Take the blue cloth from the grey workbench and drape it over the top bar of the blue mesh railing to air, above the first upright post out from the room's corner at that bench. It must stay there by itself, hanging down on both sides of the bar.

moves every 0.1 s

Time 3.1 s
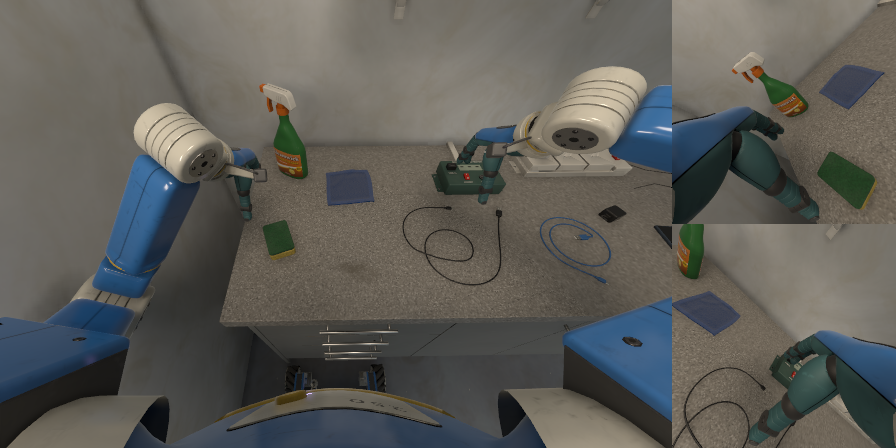C553 R567588350500600500499500600096t515488623i521606624m504606625e628534267 L453596345500600500502500400096t515512623i521394624m504394625e403605288

R499498499 L499499499t500499500i500501500m500501500
L504501503500501500500t500489501i500512501m500512500e498497502
L512505509501503500500i500513501e495492505
L522511517501506500500t500485501i500513501m500512500e492486510
L531517525502509499500t500487500i500512500m500512500e498487513
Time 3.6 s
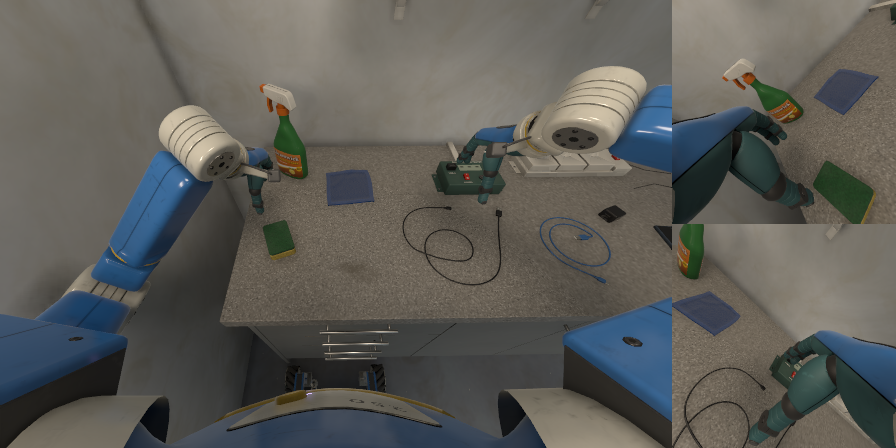C553 R567588350500600500499500600096t515488623i521606624m504606625e628534267 L459599351499600501496501400075t515498624i521409626m504407625e402602290

L537521531502510499500t500487500i500511500m500512500e510494515
R500499499 L541522533503511499500t500488500i500510500m500512500
L542522533503512499500t500488500i500511500m500512500
L541524533503514499500t500496500i500503500m500501500
L537524531502517499500t501484497i500511498m500505498
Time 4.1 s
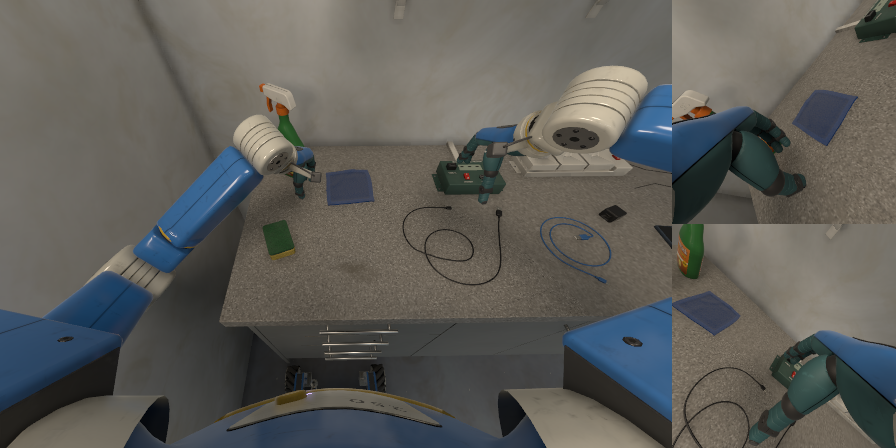C553 R567588350500600500499500600096t515488623i521606624m504606625e628534267 L479611367501600504475504403045t515483624i521423626m504421625e410600298

L531523527502519499500t500498500i500502500m500504500
L527522523501521499500t500490498i500510498m500507499
L522521521501521499500t499505501i500498501m500502501
L521519519501520499500
L520518518501519500500
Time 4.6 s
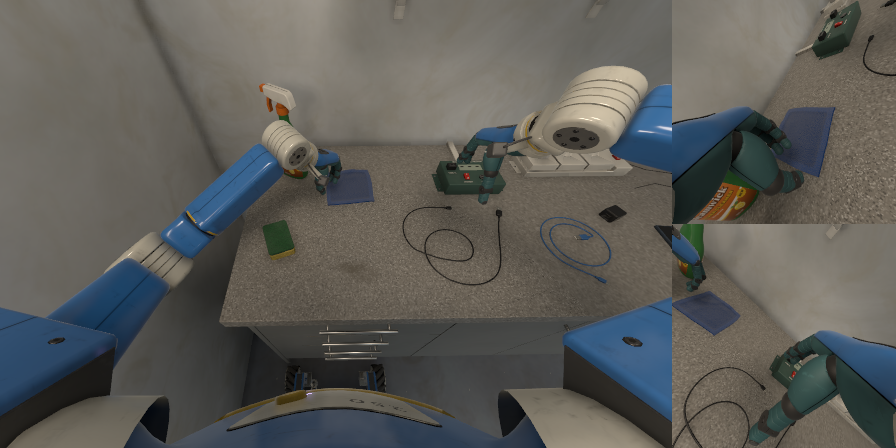C553 R567588350500600500499500600096t515488623i521606624m504606625e628534267 L492623379503600504443505418038t515479624i521427626m504426625e417598303

L517515515501516500500
L511511511501512499500
L506505506500507499500
hold
hold
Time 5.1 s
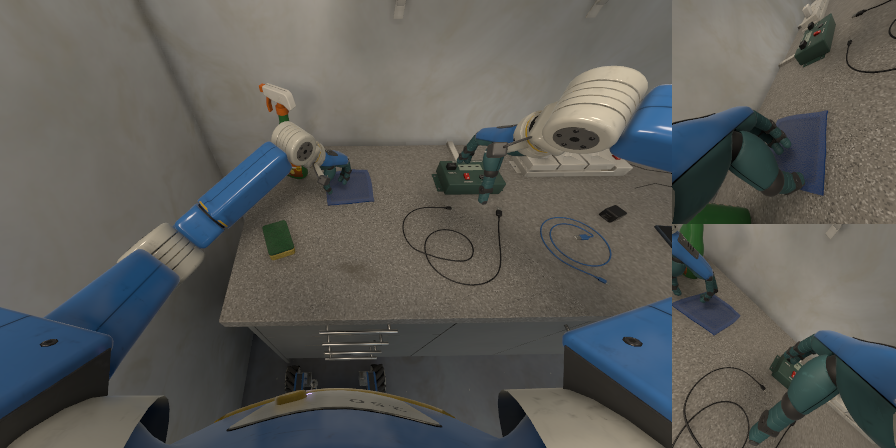C553 R567588350500600500499500600096t515488623i521606624m504606625e628534266 L497627383503600503432505427039t515481624i521426626m504426625e422596306

hold
L499499499
L499501499
L499509499
L498517499500501500500
L498521498
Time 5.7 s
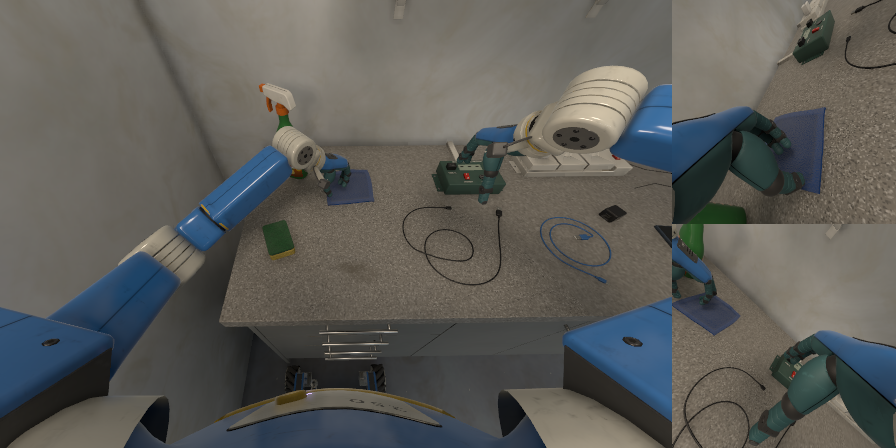C553 R567588350500600500499500600096t515488623i521606624m504606625e628534267 L497631383503600503431505427039t515481624i521426626m504426625e422597305

L499519498
L500514499
L499511499
L499510499
L498513498t501499500i500502500
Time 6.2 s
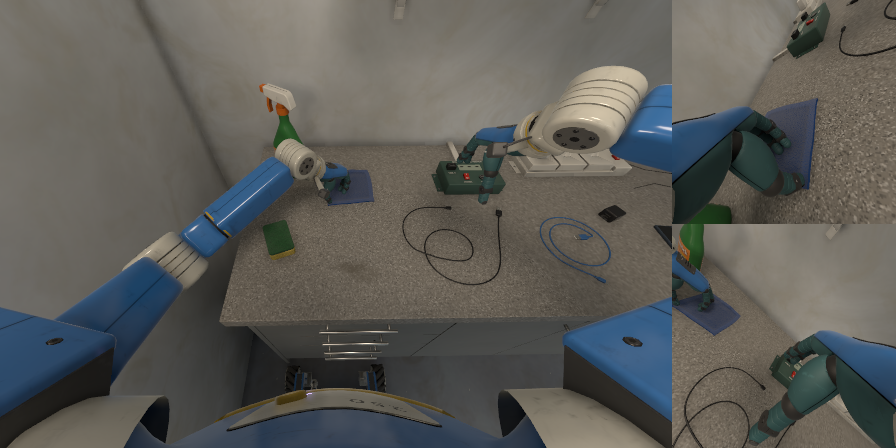C553 R567588350500600500499500600096t515488623i521606624m504606625e628534267 L497637384504600504431505428040t514481624i521426626m504426625e423599304

L498513499t502487498i500509498m500504499
Lt503476495i500517496m500508498
Lt504468491i499520494m500511497
Lt504472490i499518494m500511497
Lt502484494i499512496m500508499
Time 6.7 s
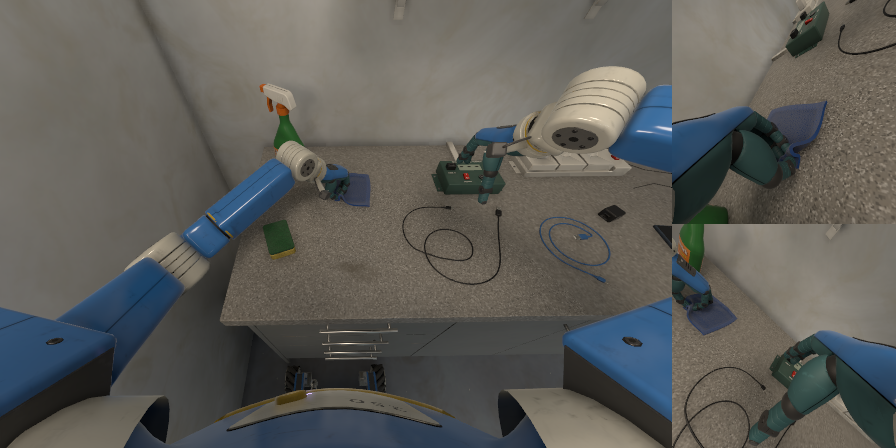C553 R567588350500600500499500600096t515488623i521606624m504606625e628534267 L498638384504600504431506428004t516458619i520442622m504437622e424600304

Lm500505500
Lt502487495m500504500
Lt502484493i500515495m500505499
hold
Lt503481492i500517495m500506499
Lt503479490i499518493
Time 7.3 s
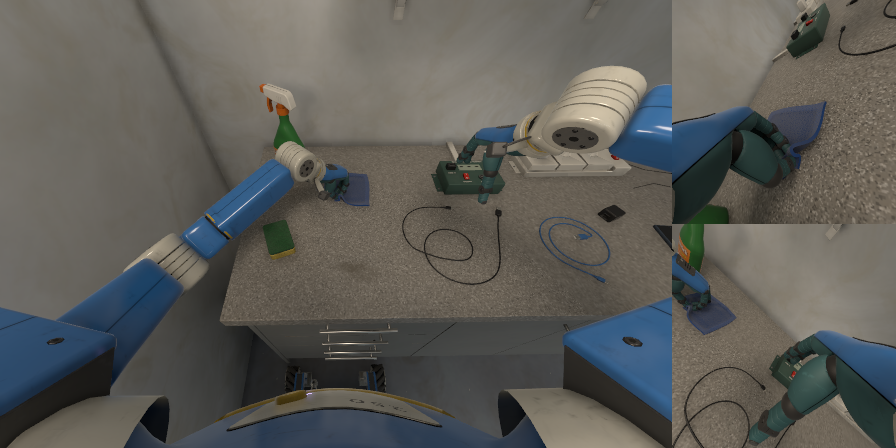C553 R567588350500600500499500600096t515488623i521606624m504606625e628534268 L497638384504600505431506428001t516458620i521442623m504443622e424600304

Lt503477489i499519492m501506498
Lt503476489i499520492m501507498
Li501521492
Lt504476488
Lt504474487i501522491m500507497
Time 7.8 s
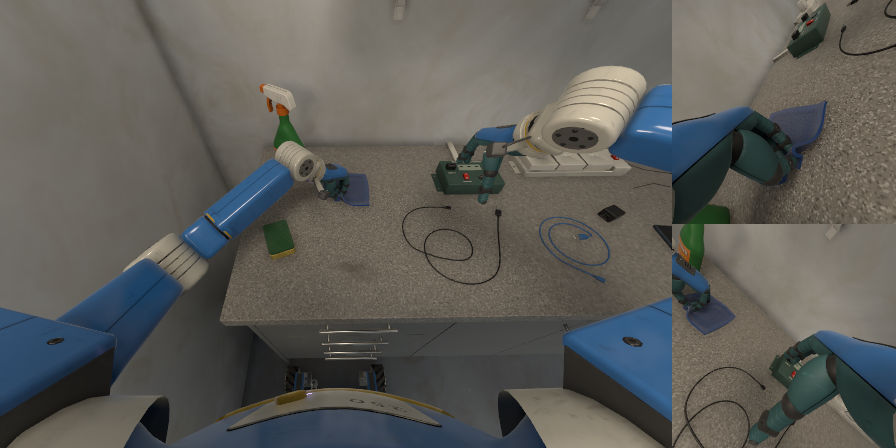C553 R567588350500600500499500600096t515488623i521606624m504606625e628534268 L497638385505600505431507428000t517458621i525444624m505445623e424600304

Lm500508497
Lt503473487
Li495521491
Lt503473486i496521490m500508496
Lt503472485m500509496
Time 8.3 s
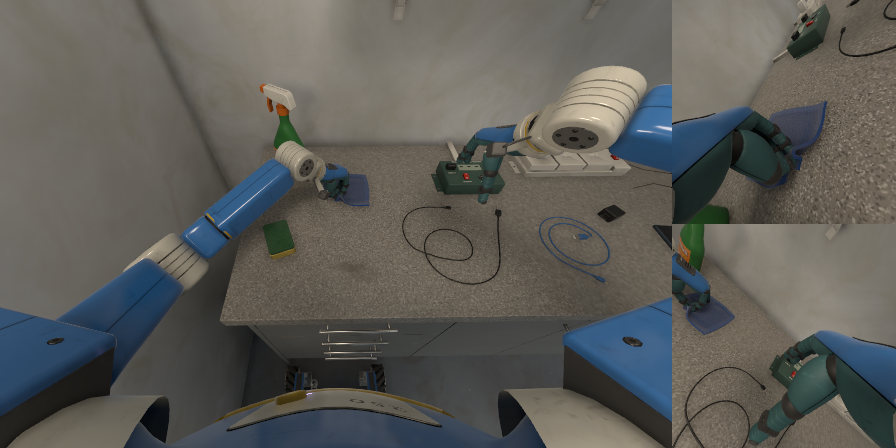C553 R567588350500600500499500600096t515488623i521606624m504606625e628534268 L498638384505600505431507428000t515458622i522444625m504445623e424600304

L497505499i496523489
L496496500
L496486501
L497475500t505471485m502509496
L499468498
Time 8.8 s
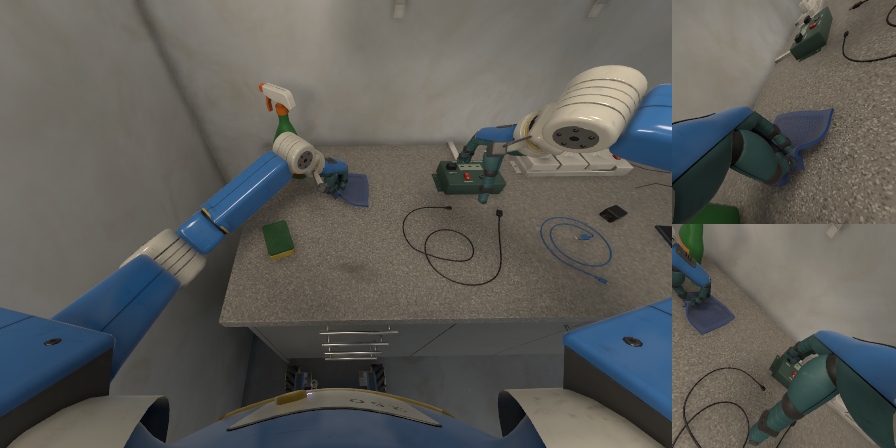C553 R567588350500600500499500600096t515488623i521606624m504606625e628534266 L497632383504600503431505428000t515458622i523444625m504446624e423598304

L500467497
L499466498t504470484i496524488m500510495
L499464499
L499458500
L499451499
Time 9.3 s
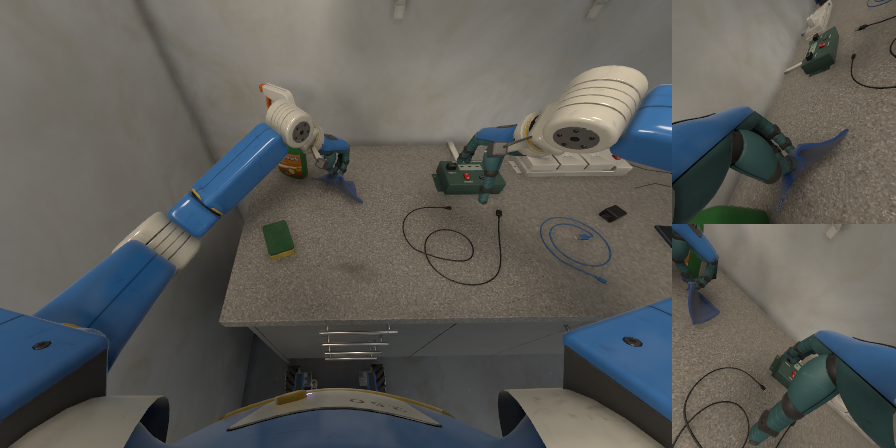C553 R567588350500600500499500600096t515488623i521606624m504606625e628534266 L497613383503600503431505428000t515458622i523444625m503446624e422592309

L499447499
L499448498
L499457499
L499469499
L499482499
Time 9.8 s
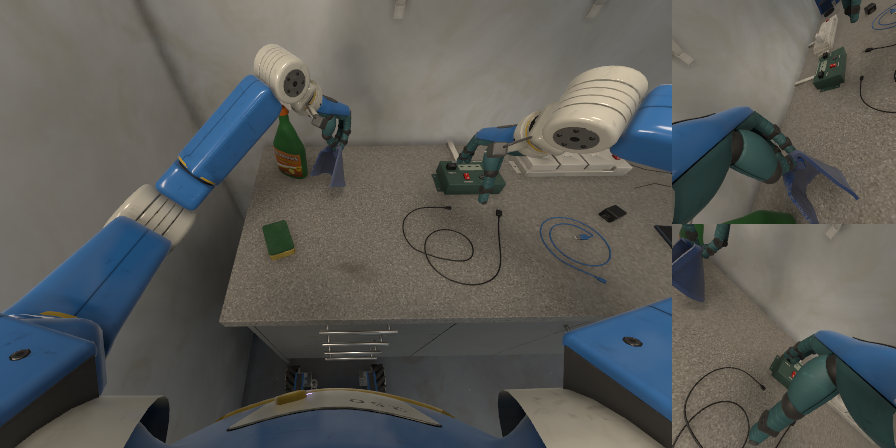C553 R567588350500600500499500600096t515488623i521606624m504606625e628534267 L497593383503600503431505428000t515458622i523444625m503446624e422581315

hold
hold
hold
hold
hold
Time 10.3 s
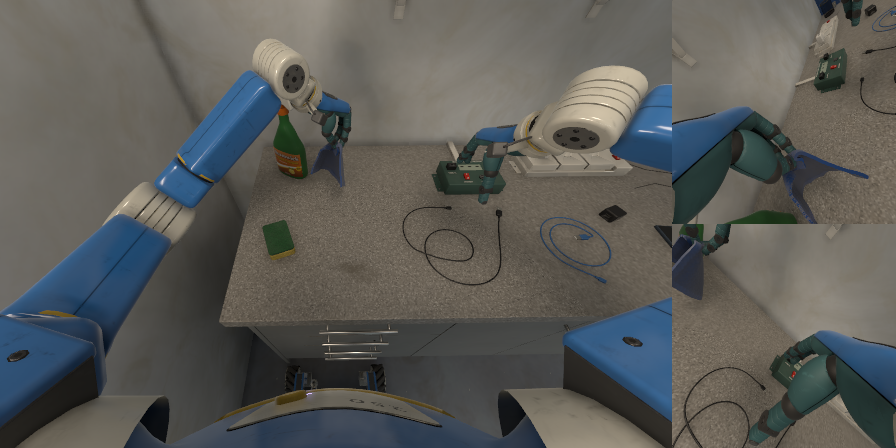C553 R567588350500600500499500600096t515488623i521606624m504606625e628534267 L497592383503600503431505428000t515458622i523444625m503446624e422580315

L498498498
hold
hold
hold
hold
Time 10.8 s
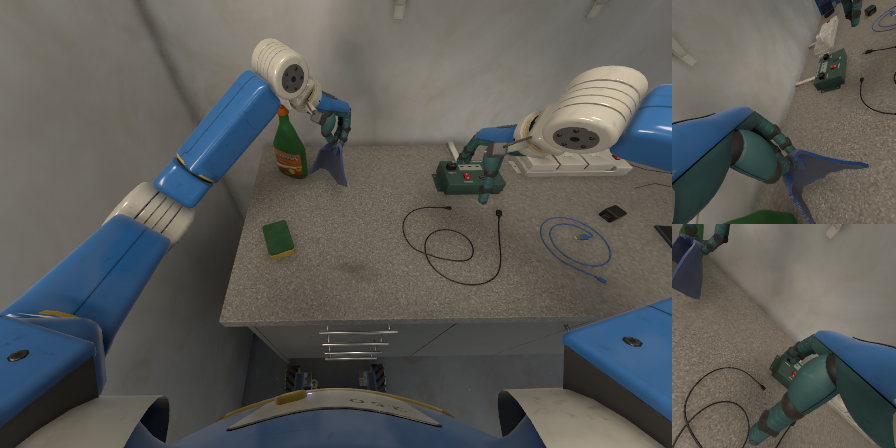C553 R567588350500600500499500600096t515488623i521606624m504606625e628534266 L497592383503600503431505428000t515458622i523444625m503446624e422580315

hold
hold
hold
hold
hold
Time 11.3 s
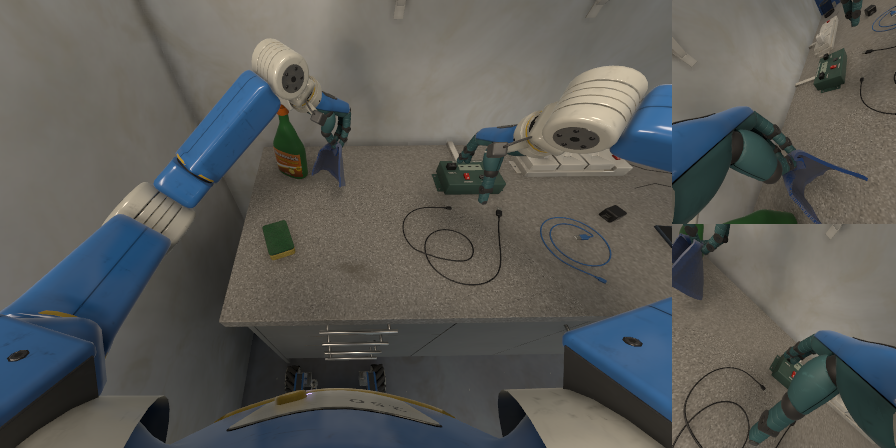C553 R567588350500600500499500600096t515488623i521606624m504606625e628534266 L497592383503600503431505428000t515458622i523444625m503446624e422580315

hold
B500498498
B499494495
B498489492
L502498498 B498484489
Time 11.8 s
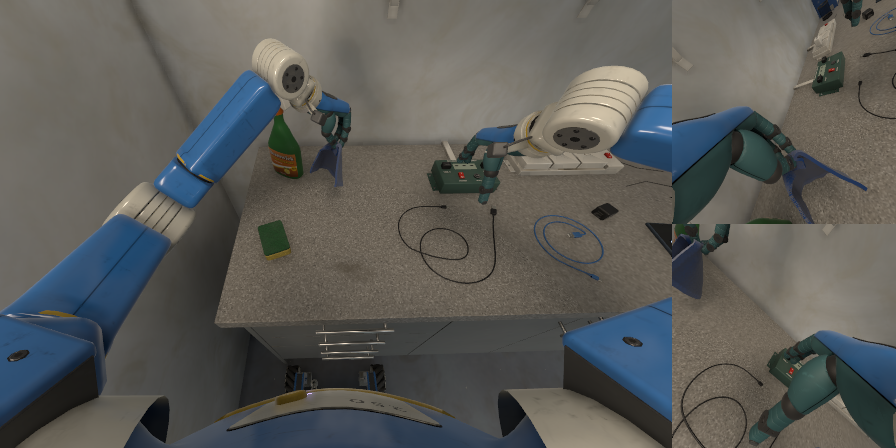C553 R567588350500600500499500600096t515488623i521606624m504606625e629534267 L497592383504600503431505428000t515458622i523444625m503446624e423580315

B497479486
B496474483
B495470479
B495467476
B494463473
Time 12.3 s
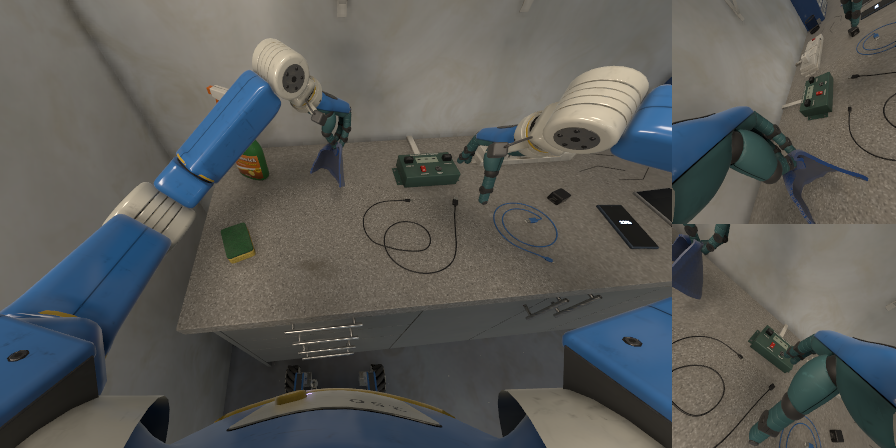C553 R567588350500600500499500600096t515488623i521606624m504606625e626534268 L497592383504600503431505428000t515458622i523444625m503446624e420580314

B493459471
B492454468
B492451465
B491447462
B490444460
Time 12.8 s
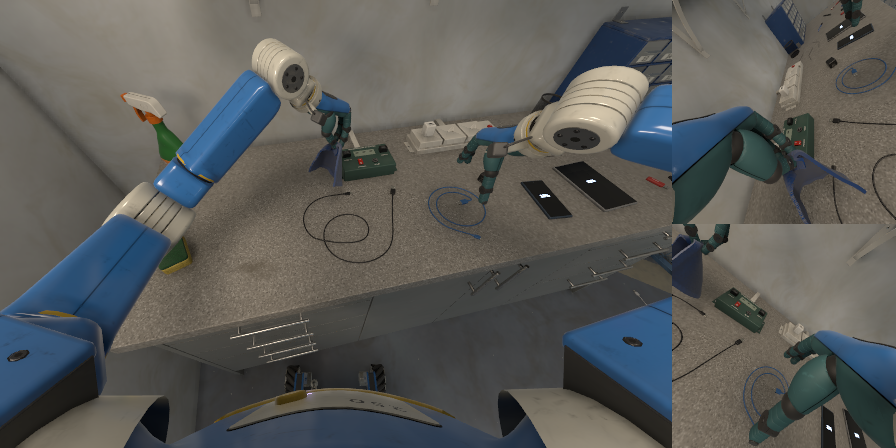C553 R567588349500600500499500600096t515488623i521606624m504606625e625534268 L497592383504600503431505428000t516458622i523444625m503446624e419580314

B490441458
B489439456
B489437455
B488434453
B487431450
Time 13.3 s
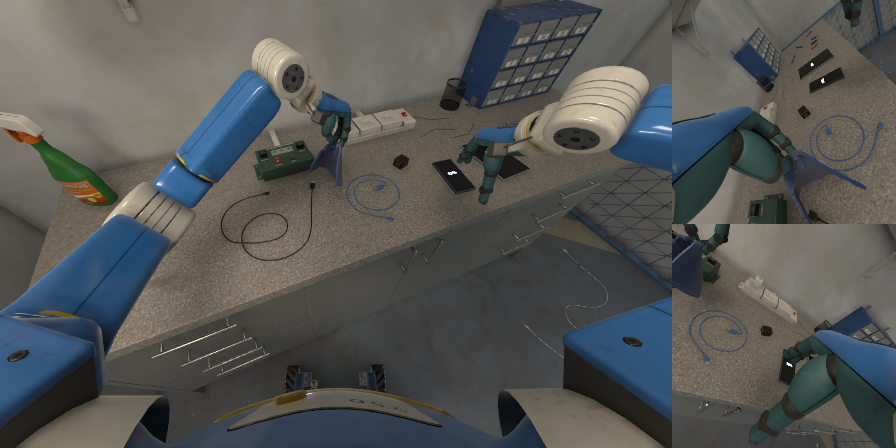C553 R567588349500600500499500600096t515488623i521606624m504606625e624534269 L497592383504600503431505428000t516458622i523444625m503447624e418580314

Lm502509496 B487430450
B487428448
B487427448
B486426447
B486425447
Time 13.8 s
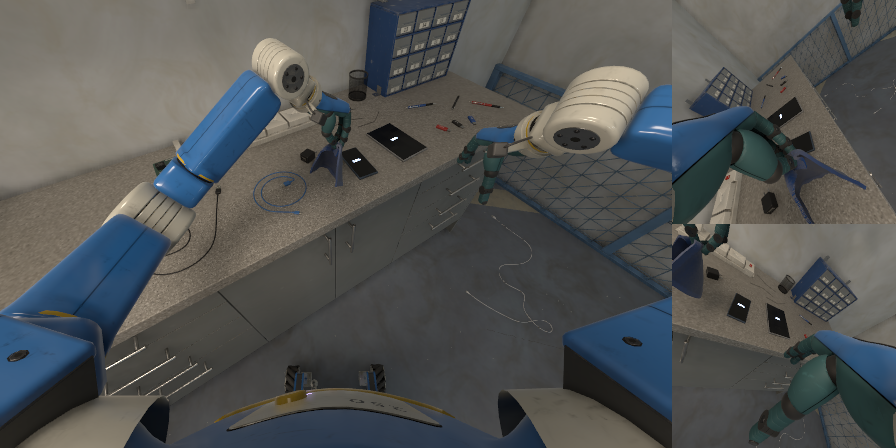C553 R567588349500600500499500600096t515488623i521606624m504606625e623534269 L497592383503600503431505428000t517458622i523444625m504447624e417580313

B486425446
B486424445
B486425446
B486425447
B486426447
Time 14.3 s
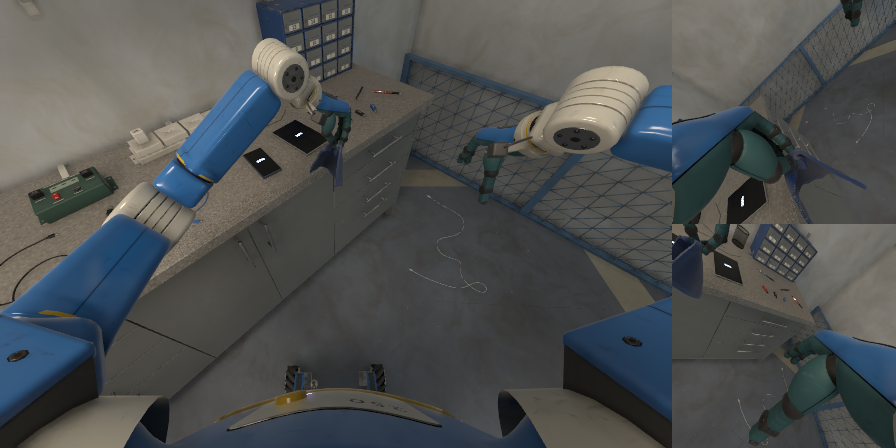C553 R567589349500600500499500600096t515488623i521606624m504606625e623534269 L497592383503600503431505428000t517458622i523444625m504447624e416580313

B486427447
B487429449
Li496525488 B487430450
B487432451
B488435453
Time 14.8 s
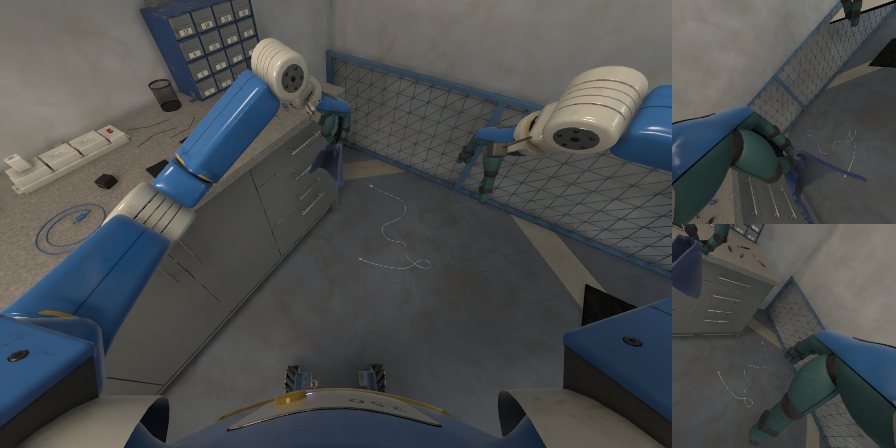C553 R567589349500600500499500600096t515488623i521606624m504606625e623534269 L496592383503600503431504428000t517458622i522444626m504448624e416580314

Lt503469483m500509495 B489436455
B489439457
B490443459
Li497526487 B490445460
B491449463
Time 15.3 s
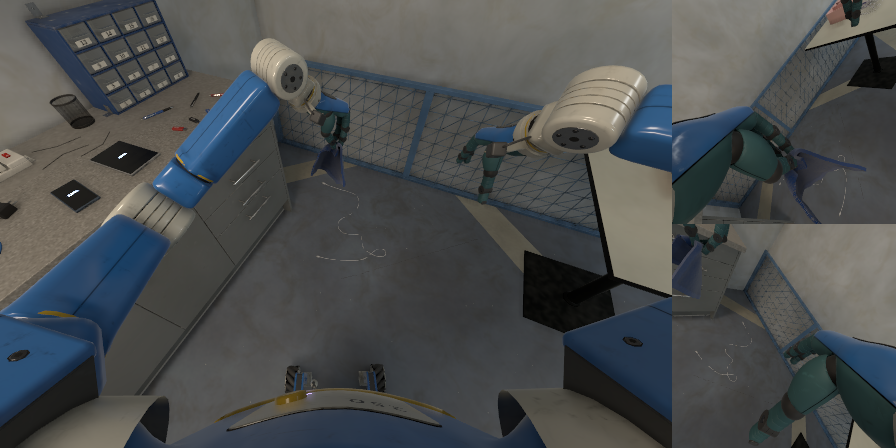C553 R566588349500600500499500600096t515488623i521606624m504606625e624534269 L496592383503600503431505428000t516458622i522444626m503448624e417581314

B492452466
B493456469
R497498499 B493460471
B494464474
B495468477
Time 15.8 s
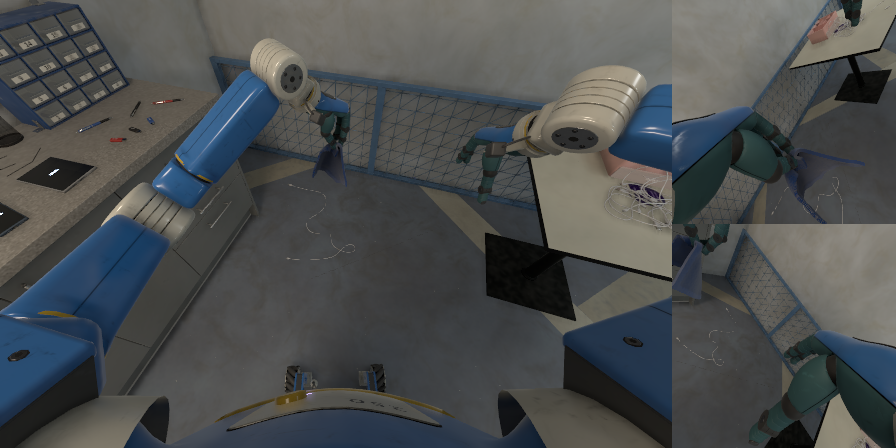C553 R566588350500600500499500600096t515488623i521606624m504606625e625534268 L496592383503600503431505428000t517458622i522444626m503448624e418581314

B496472480
B496476483
B497481487
B498486490
B499491493
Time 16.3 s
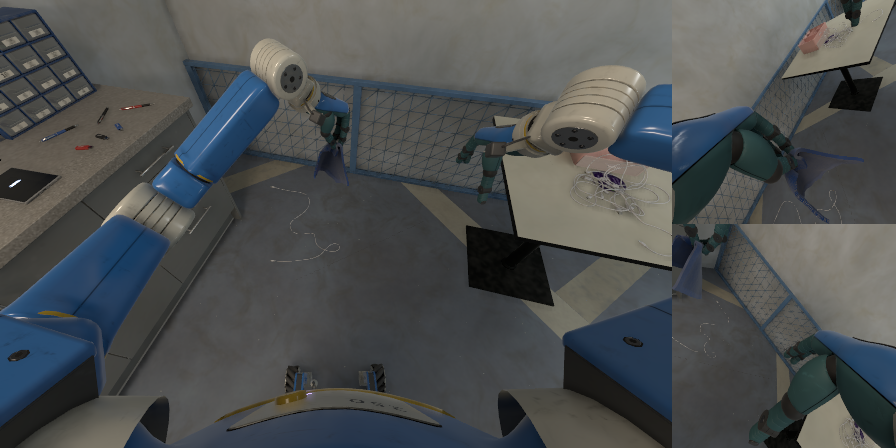C553 R566588350500600500499500600096t515488623i521606624m504606625e626534268 L496592383503600503431505428000t517458622i522444626m503448623e420581315

B500496496
hold
hold
hold
hold
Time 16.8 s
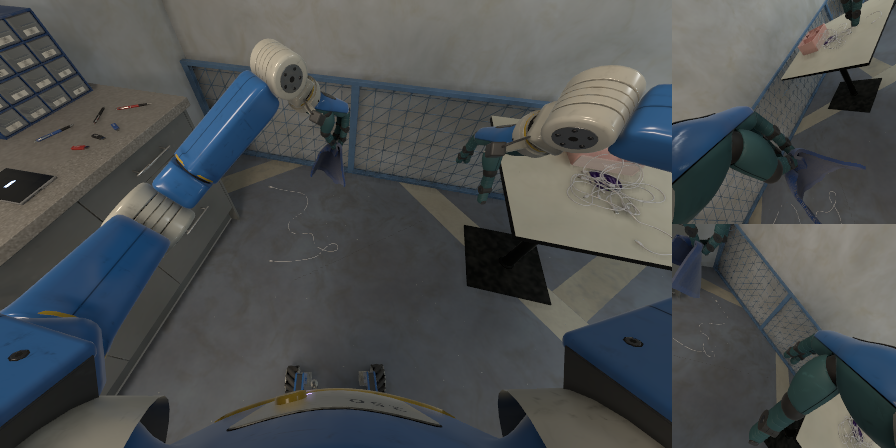C553 R567588350500600500499500600096t515488623i521606624m504606625e628534267 L496592383504600503431505428000t517458622i522444626m503448623e422581315

hold
hold
hold
hold
hold
